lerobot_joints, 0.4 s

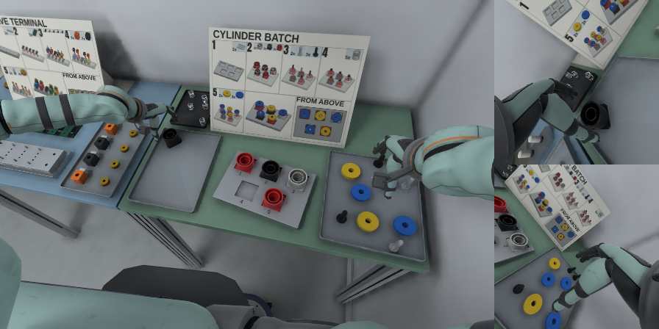R joints 2 147 -28 132 66 -6 76, 369 -397 204, 0 0 -100, 100 0 0, 81, tips 13 -10 103, 20 89 104, 5 90 105. L joints 79 54 -86 92 71 -48 61, 576 152 65, 0 0 -100, -92 39 0, 76, tips 13 5 104, 18 -83 105, 3 -84 105. Torso joints 283. Base. Camera 74 -198 661, 54 12 -83, 11 -99 -8
{"right_j1.pos": 2.4, "right_j2.pos": 146.6, "right_j3.pos": -27.7, "right_j4.pos": 132.3, "right_j5.pos": 66.0, "right_j6.pos": -6.2, "right_j7.pos": 75.7, "right_grip.pos": 100, "right_thumb_x.pos": 12.6, "right_thumb_y.pos": -10.3, "right_thumb_z.pos": 103.3, "right_index_x.pos": 19.9, "right_index_y.pos": 88.9, "right_index_z.pos": 104.3, "right_middle_x.pos": 5.3, "right_middle_y.pos": 89.6, "right_middle_z.pos": 105.3, "left_j1.pos": 78.6, "left_j2.pos": 54.2, "left_j3.pos": -86.4, "left_j4.pos": 91.6, "left_j5.pos": 70.8, "left_j6.pos": -47.5, "left_j7.pos": 60.6, "left_grip.pos": 95, "left_thumb_x.pos": 13.0, "left_thumb_y.pos": 5.4, "left_thumb_z.pos": 104.1, "left_index_x.pos": 17.5, "left_index_y.pos": -83.1, "left_index_z.pos": 105.5, "left_middle_x.pos": 3.3, "left_middle_y.pos": -83.8, "left_middle_z.pos": 105.1, "t1.pos": 282.6, "forward.pos": 0.0, "left.pos": 0.0, "turn_left.pos": 0.0}

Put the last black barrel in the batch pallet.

{"right_j1.pos": 2.4, "right_j2.pos": 146.6, "right_j3.pos": -27.7, "right_j4.pos": 132.3, "right_j5.pos": 66.0, "right_j6.pos": -6.2, "right_j7.pos": 75.7, "right_grip.pos": 100, "right_thumb_x.pos": 12.6, "right_thumb_y.pos": -10.3, "right_thumb_z.pos": 103.3, "right_index_x.pos": 20.0, "right_index_y.pos": 88.9, "right_index_z.pos": 104.3, "right_middle_x.pos": 4.9, "right_middle_y.pos": 89.6, "right_middle_z.pos": 105.3, "left_j1.pos": 77.8, "left_j2.pos": 53.8, "left_j3.pos": -86.4, "left_j4.pos": 90.9, "left_j5.pos": 70.0, "left_j6.pos": -46.9, "left_j7.pos": 60.4, "left_grip.pos": 95, "left_thumb_x.pos": 13.1, "left_thumb_y.pos": 5.9, "left_thumb_z.pos": 103.9, "left_index_x.pos": 17.5, "left_index_y.pos": -84.1, "left_index_z.pos": 105.5, "left_middle_x.pos": 3.3, "left_middle_y.pos": -84.4, "left_middle_z.pos": 105.0, "t1.pos": 282.6, "forward.pos": 0.0, "left.pos": 0.0, "turn_left.pos": 0.0}
